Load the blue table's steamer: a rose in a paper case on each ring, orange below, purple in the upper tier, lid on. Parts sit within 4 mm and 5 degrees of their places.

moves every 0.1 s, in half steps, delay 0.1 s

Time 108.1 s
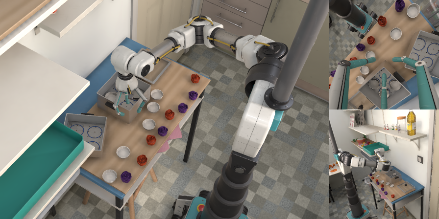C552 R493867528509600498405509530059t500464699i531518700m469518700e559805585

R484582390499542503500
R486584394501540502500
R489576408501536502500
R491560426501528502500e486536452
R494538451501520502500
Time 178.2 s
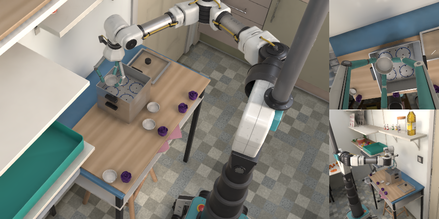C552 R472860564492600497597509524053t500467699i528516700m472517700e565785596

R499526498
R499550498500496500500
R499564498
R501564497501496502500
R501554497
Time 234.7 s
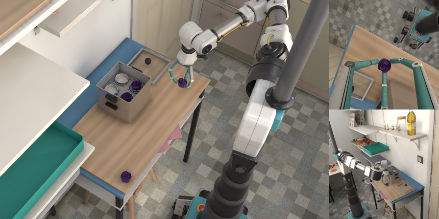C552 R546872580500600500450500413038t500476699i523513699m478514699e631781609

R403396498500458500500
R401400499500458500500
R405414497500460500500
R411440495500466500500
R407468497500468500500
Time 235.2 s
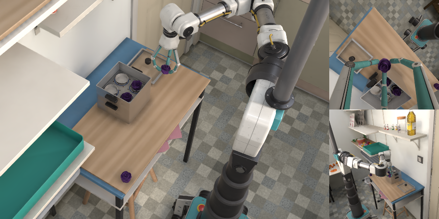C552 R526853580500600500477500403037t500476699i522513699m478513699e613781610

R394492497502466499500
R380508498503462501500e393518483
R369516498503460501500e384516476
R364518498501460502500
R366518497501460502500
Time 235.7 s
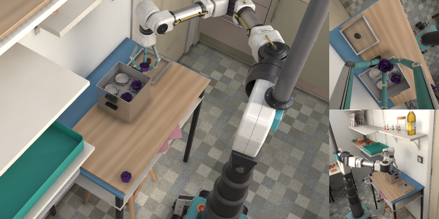C552 R504854581500600500501500400037t500476699i522513699m478513699e594784608

R383516497501464502500
R411512497501472502500
R444506498501482502500
R471502498501490502500
hold
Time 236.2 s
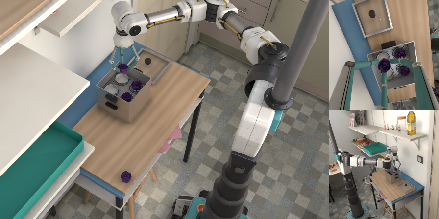C552 R483857580500600499523499403037t500476699i522513699m478513699e574787600

R497498499
R499498498
Ri494498498
hold
hold
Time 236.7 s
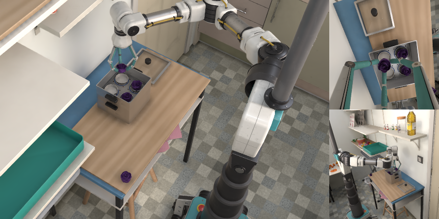C552 R482858581500600499524500403037t500476699i522513699m478513699e573787600

R503510497
R503524497
R504546499i496497499m506498499
R502560499
R501562497
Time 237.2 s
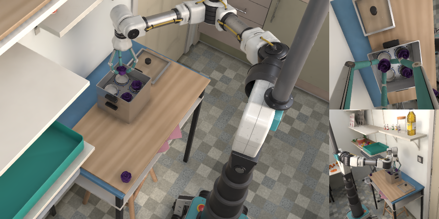C552 R483863581500600499524499403037t500476699i522513699m478513699e573789599

R501552497
R501538497
R501526497
R501514497
hold
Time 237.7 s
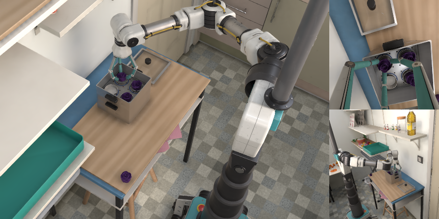C552 R483872581500600499524499403037t500476699i522513699m478514700e573793598

hold
hold
Rt500502500i496498499m504498499
Rt500501500i499499500m501499500
Rt500499500i501500500m499500500
Rt500499500i501501500m499501500
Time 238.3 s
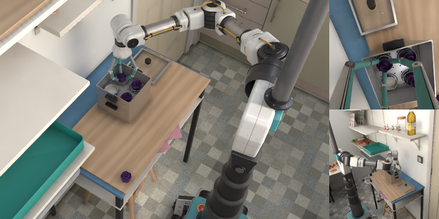C552 R483873581500600500524500403038t500476699i523513699m478514700e573794598

Rt500498500i502501500m498501500
Rt500498500i502501500m498501500
hold
Rt500498500
R501494497t500498500
R501484497
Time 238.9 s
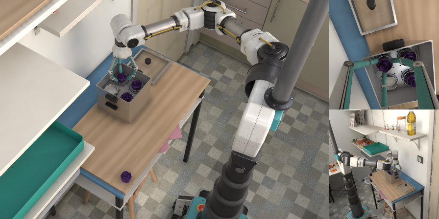C552 R483873581500600499524500403044t500472700i525515699m475515700e573794598

R503470497
R502446489500498500500e500474506
R502426478500496500500
R504422454502492499500
R508434426502492499500
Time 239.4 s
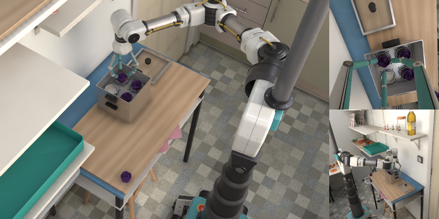C552 R483864579500600499525500403045t500471700i525515699m475515700e573790599

R510456398500490500500m499499500
R512476378500490500500
R514490367500488500500
R515496360500488500500e460508474
R515500360500488500500
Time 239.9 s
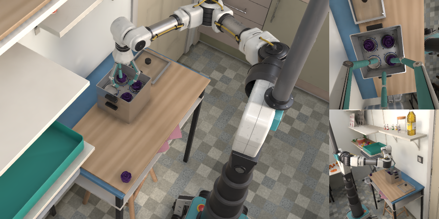C552 R485857557499600500532500405045t500471700i525515699m475514700e569789597

R515502358500488500500
R515510360499488498500
R515518360499488498500
R516526361500488500500
R515534364500488500500
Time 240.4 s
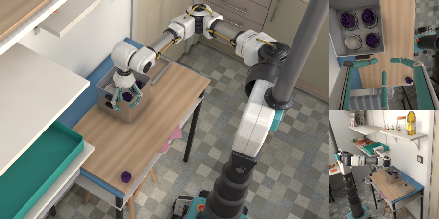C552 R488860528500600500540500408045t500471700i525515699m475514700e558792589

R514544367498488501500
R512550369498488501500
R514560373500490500500
R513564377500488500500
R514570379500488500500e461542425
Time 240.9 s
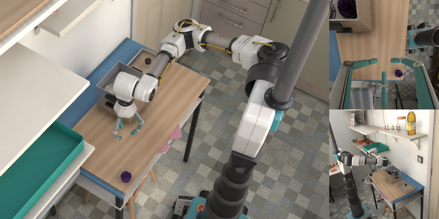C552 R490870501500600501548500412045t500471700i525515699m475514700e547800575

R513572382498488501500e465540424
R514572384498490501500
R513568388500490500500
R510556407501490502500
R508540431
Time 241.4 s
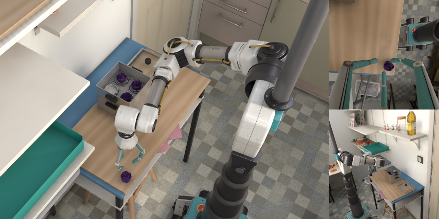C552 R493885477501600500555500416045t500471700i525515699m475514700e539809558

R504522460
R504510481498498501500
hold
hold
R501498497
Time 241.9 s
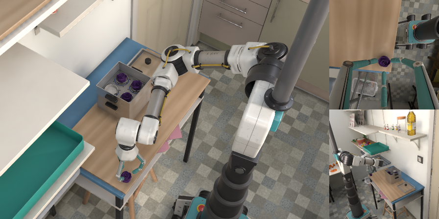C552 R493889470500600500557500418045t500471700i525515699m475514700e537812551

hold
R501504497t500496500i503502500m497502500
R501514497
R501526497
R501534497
R501534497
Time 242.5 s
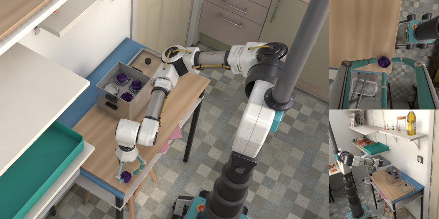C552 R493893470500600500557500418052t500467700i528516699m472516700e538814550

R501530497
R501522497
hold
hold
hold
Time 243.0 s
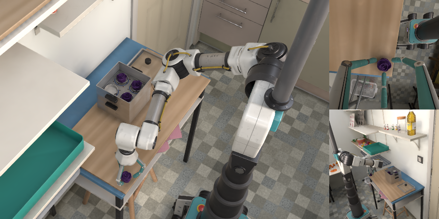C552 R493897470500600500557500418053t500467700i528516699m472516700e538816550

hold
hold
hold
R500498500
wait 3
Rt500503500i498499500m503498500
Rt500505500i496498500m505497500
Rt500505500m505497500
Rt500505500i496497500m505497500
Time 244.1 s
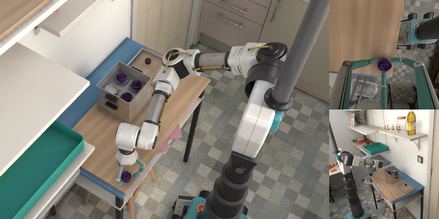C552 R493897470500600500557500418045t500471700i526515699m475514700e538816550

R501500497t500505500i496497500m505497500
Rt500501500m501500500
Rt500504499i495497499m506497498
Ri495497498
R501496497
R501486497
R501470502500498500500
R494448519500488500500i495498499
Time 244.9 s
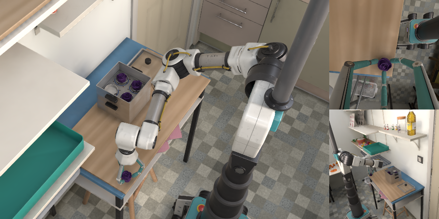C552 R493897470500600500557500418039t500474700i524513699m478512700e538816550

R490430542500476500500
R486416570502466499500
R482408588500460500500
R480404600500456500500
R479402602500456500500
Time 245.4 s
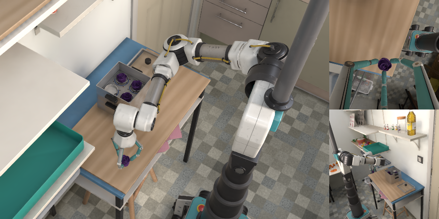C552 R490881483500600500572500431039t500474699i523514699m478512700e538807559

R478402605502454499500
R478404605502454499500
R476410607502454499500
R475418614500456500500
R473436621500456500500
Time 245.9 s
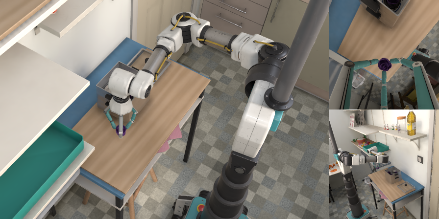C552 R485862505499600500591500458039t500474699i523514699m478512699e543792575

R472452628502454499500
R471472633502454499500
R470486635502454499500
R471498637500454500500
R471502637500454500500e539486535
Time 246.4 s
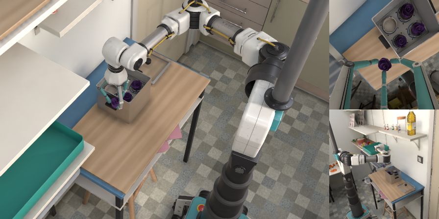C552 R479855533500600500599500489038t500475699i523513699m478512699e553784586

R470508635501456502500e535488530
R472510630503458501500e528488524
R478510605503464501500
R484508577503474501500
R492504541503484501500
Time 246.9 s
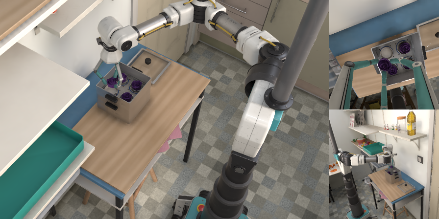C552 R473857560500600500598500519038t500475699i523513699m479512699e559782592

R497500520
hold
R500498500500498500500
hold
hold
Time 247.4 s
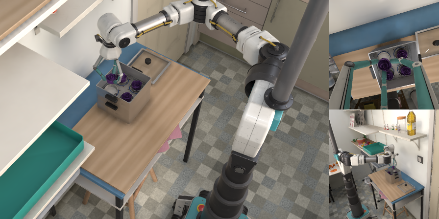C552 R472858564500600500597500524038t500475699i523513699m479512699e560781593

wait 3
R503496497t500503499m504496499
R502496495
hold
hold
R501508497
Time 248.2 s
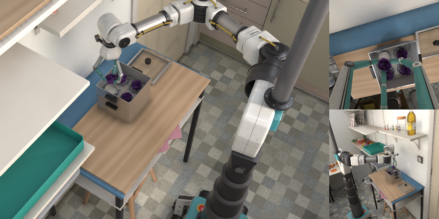C552 R472858564500600500597500524038t500475699i522513699m478511699e560781593

R502524495
R502548495
R502562495i497497499m505498499
R503562497
R501552497
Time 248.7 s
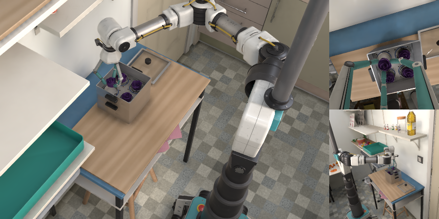C552 R472864563500600500597500524038t500475699i522513699m478512699e560785592

R501538497
R501526497
hold
hold
hold
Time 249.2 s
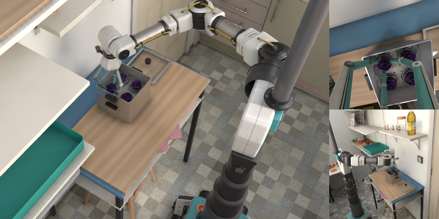C552 R473873563500600500597500524038t500475699i523513699m479512699e560789591

hold
R501498497t500502500i498499500m502499500
Rt500499500i500500501m500500501
Ri501500500m499500500
Rt500498500i501501500m499501500
Rt500498500i502501499m498501499
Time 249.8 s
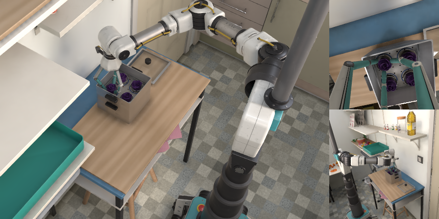C552 R473873563500600500597500524040t500473699i524513700m478512700e560789591

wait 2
Ri499500500m498501500
R501490497t500499500i500500501
R501480497
R504462500500502500500
R508448505500506500500
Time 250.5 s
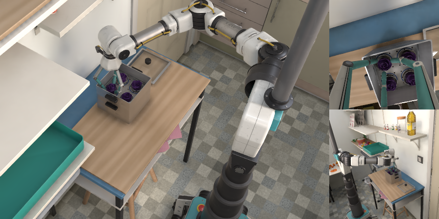C552 R472872563500600500597500524045t500471699i526514700m475514699e560789591

R517442523500514500500
R534444551500522500500
R550448575500528500500e559468542
R563450592500534500500
R567452599500536500500
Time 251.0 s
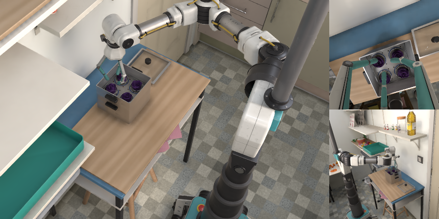C552 R477862571499600500599501514046t500471699i526514700m475514699e566784596

R569454602500536500500
R564462596499534498500
R555474582499530498500
R549498573499528498500
R548528570502528499500
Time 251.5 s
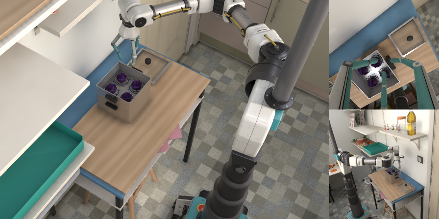C552 R491853593499600500599500487046t500471699i526514700m475514699e584779605

R551556573502530499500
R552574576502534499500
R554584580500536500500e547518510
R552588581500536500500e543520507
R551588579500536500500
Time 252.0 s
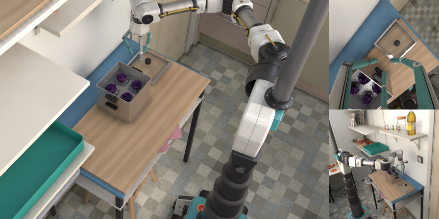C552 R500865607500600500594500467046t500471699i526514700m475514699e592782607

R550588575501536502500
R546578564503532501500
R536560550503526501500
R525538531502516499500
R513518517
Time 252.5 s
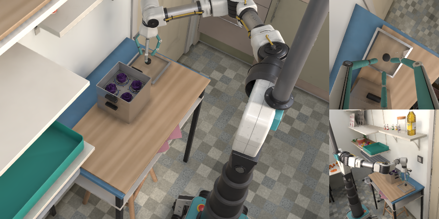C552 R510882623500600500583500445046t500471699i526514700m475514699e599787608

hold
hold
hold
R500514496
R501530497
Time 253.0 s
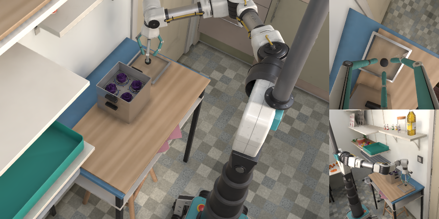C552 R512885625500600500582500442046t500471699i526514700m475514699e599788608

R503538497
R501534497
R503522497
hold
hold
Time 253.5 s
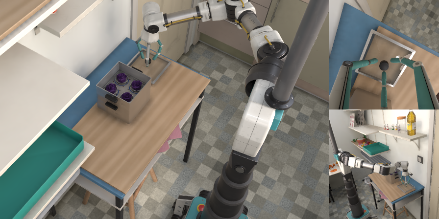C552 R512892625500600500582500442046t500471699i526514700m475514699e598791607

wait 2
Rt500505500i495498500m504498500
hold
Ri495497500m504498500
Rt500504500i495497500m504498500
Rt500504500i495497500m504498500
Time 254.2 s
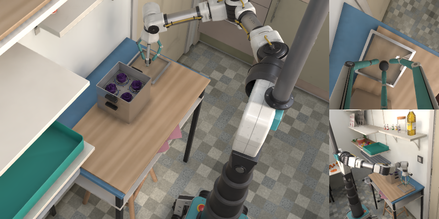C552 R512892625500600500582500442036t500476699i521512700m478512699e598791607

Rt500504500i495497500m504498500
Rt500504500i495497500m504498500
Rt500504500i499499500m499500500
Rt500501500i498499499m501499500
Rt500505498i491495496m508495497
Rt500509496i485491494m516491494
Rt500513496i481489493m520489493
R501490497t500513496
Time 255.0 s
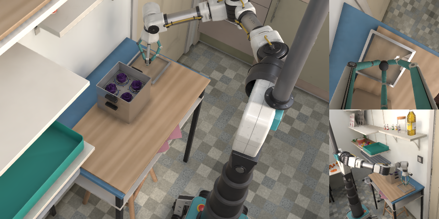C552 R512892625500600500582500442024t500482699i515508699m482510699e598791607

R501482497i482491493
R499464496
R497444493
R494420485
R493398477498500501500e505462509
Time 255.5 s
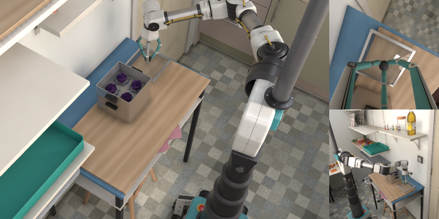C552 R511887625500600500582500442024t500482699i515508699m483510699e599789608

R488378468
R486366463
R484362459497502499500
R483364455
R479374446497500499500
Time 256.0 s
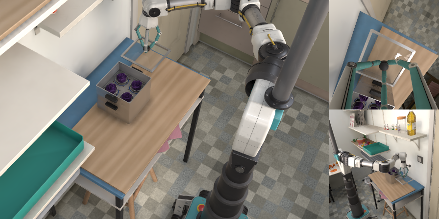C552 R509862618500600499581500442024t500482699i515508699m482510699e600781609

R473394433497500499500
R466420417e464480494
R459452402497500499500e456488491
R453478387e444496487
R450496378497500499500e440504484
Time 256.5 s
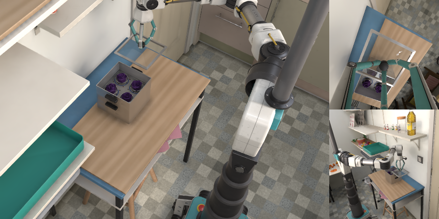C552 R502845603500600498581498442024t500482699i515508699m482510699e595776609

R447508372e435510480
R447516372e429512476
R450518380497500499500
R455518393
R465514413
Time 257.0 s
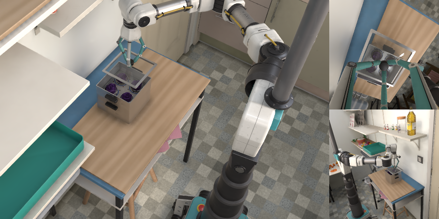C552 R491848578501600496581497442024t500482699i515508699m482510699e580777604

R475510435
R486504458
R493500477499500503500
R498496488
hold
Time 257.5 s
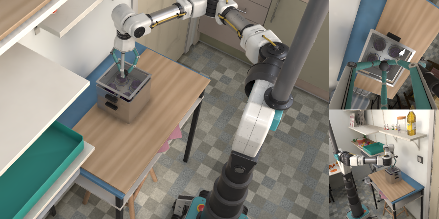C552 R486851567501600496581497442024t500482699i515508699m482510699e572780600

hold
Rm520491493
hold
hold
R504498499499500498500t500511497i481492494m519490493
R504500500
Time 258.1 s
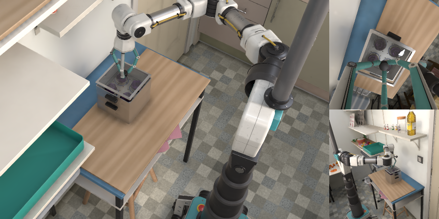C552 R486851567500600495581497442024t500482698i515508699m483510699e572780600

R504506500
R504512499
R504512499
R502508499
R501502502500500500500
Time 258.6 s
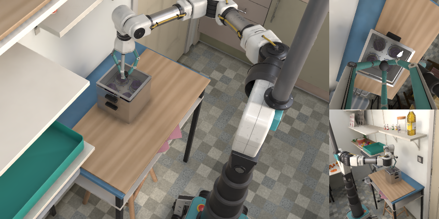C552 R486853567501600495581496442024t500482699i515509700m483510699e573781600

R500500504
R500498504
R499498503
R499500498503500501500
R502502495504500500500
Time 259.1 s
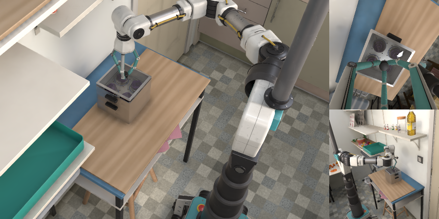C552 R486855568502600495581496442024t500482699i515509700m483510699e573782600

R503504490507500502500
R503504490507500502500
R503504490
R503500492
R502498493
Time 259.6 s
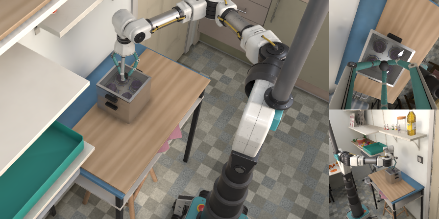C552 R486856568501600499581498441024t500482699i515509700m483510699e572782600

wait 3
R503498497t500508498i485494495m515492495
Rt500503499i495498498m505497498
Rt500499500i501500500m499500500
Rt500499500i501501500m499501500
Rt500498500i502501500m499501500
Rt500498500i502502500m498501500
Rt500494500i506504500m496503500
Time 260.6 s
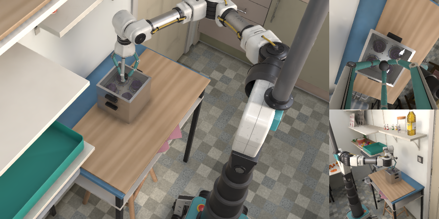C552 R486857567501600499581499441029t500479699i517509700m480511700e572782600

R501498497t500489500i511506500m491505500
Rt500486501i513507500m489507500
Rm492505500
Rt500495500
hold
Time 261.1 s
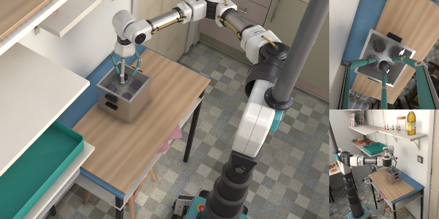C552 R486857567501600499581499441059t500464700i531518700m469518700e572782600

R500496496
R501486497
R501472497
R506448498
R516428498
R538422498e528462517
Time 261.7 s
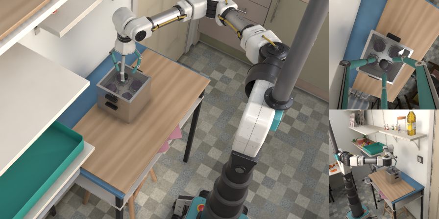C552 R487852567501600499581499442060t500463699i531518700m469518700e572781600

R561430498502500499500
R587446499
R608464498
R619476498
R617482498
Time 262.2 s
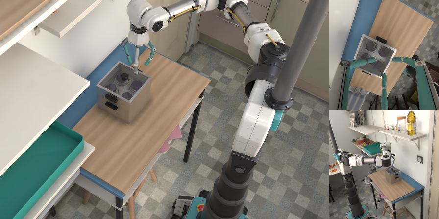C552 R502840567500600500581500442060t500463699i531518700m468518700e583775605

R596486498
R570490497
R541494495
R520496497
hold
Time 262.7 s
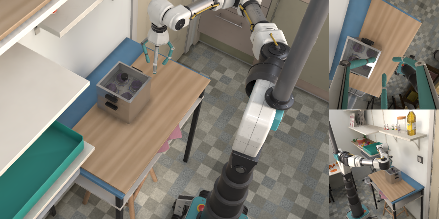C552 R518838568500600500581499442060t500463699i531518700m469518700e599774610

hold
hold
hold
hold
hold
